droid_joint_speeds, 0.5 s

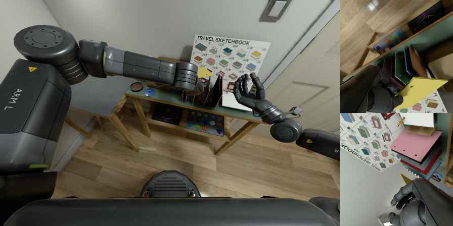R joints 48 90 -75 126 -86 -35 -21, 459 -307 1075, 62 32 71, 64 32 -70, 12, tips 15 33 124, 21 60 126, 4 60 125, -12 61 122, -28 63 109. L joints 105 9 -104 101 52 -59 -78, 531 -110 1014, 95 -29 -15, 22 23 95, 0, tips 15 -41 124, 17 -54 126, 6 -45 63, -10 -43 56, -22 -42 51. Torso joints 273. Base. Head 0 52. Camera 94 -3 1353, 58 0 -82, 0 -100 0

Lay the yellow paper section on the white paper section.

[-0.01, -0.02, -0.01, -0.02, -0.02, -0.01, 0.00, 0.87, 0.000, 0.000, 0.000, 0.000, 0.000, 0.000, 0.000, 0.000, 0.000, 0.000, 0.000, 0.000, 0.000, 0.000, 0.000, 0.01, 0.14, 0.23, -0.17, 0.58, -0.04, 0.07, 1.00, 0.000, 0.000, 0.000, 0.000, 0.000, 0.000, 0.000, 0.000, 0.000, 0.000, 0.000, 0.000, 0.000, 0.000, 0.000, 0.008, 0.000, 0.000, 0.000, 0.00, 0.00]
